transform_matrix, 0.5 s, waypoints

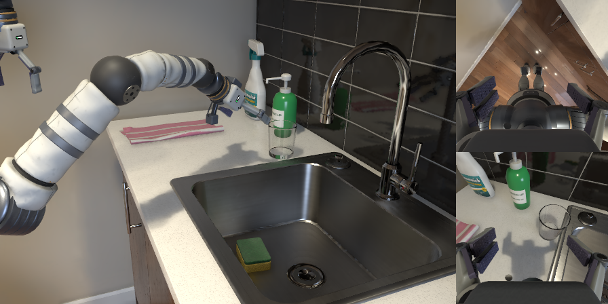R 639 -451 1031, 73 -28 -63, -37 -93 -2, 120. L 280 -7 1143, 0 0 -100, 0 -100 0, 120. Camera -413 -841 1392, 85 37 -39, 40 -92 0
right matrix: 0.581 -0.368 0.726 0.639 -0.243 -0.930 -0.277 -0.451 0.777 -0.016 -0.629 1.031; gripper: 0.120
left matrix: 1.000 0.001 0.003 0.280 0.001 -1.000 -0.002 -0.007 0.003 0.002 -1.000 1.143; gripper: 0.120

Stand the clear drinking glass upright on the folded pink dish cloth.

right matrix: 0.530 -0.430 0.730 0.642 -0.251 -0.903 -0.349 -0.510 0.810 0.002 -0.587 1.036
left matrix: 1.000 0.001 0.002 0.281 0.001 -1.000 -0.001 -0.007 0.002 0.001 -1.000 1.143
